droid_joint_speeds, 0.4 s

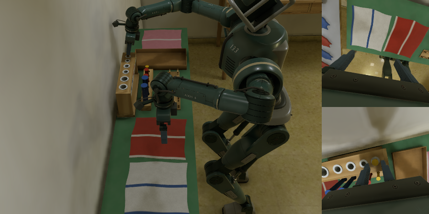R joints 90 42 -85 76 -99 84 -147, 600 -273 200, 22 0 -98, 1 -100 0, 31. L joints -20 120 26 108 118 -85 28, 394 367 301, 0 0 -100, 0 -100 0, 110. Torso joints 345. Base. Camera 346 1184 1195, 5 -72 -69, -100 -3 -4

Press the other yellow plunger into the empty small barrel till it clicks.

[0.02, 0.31, 0.03, 0.64, 0.01, 0.09, 0.32, 0.72, 0.00, 0.00, 0.00, 0.00, 0.00, 0.00, 0.00, 0.00, 0.000, 0.000, 0.000, 0.000]
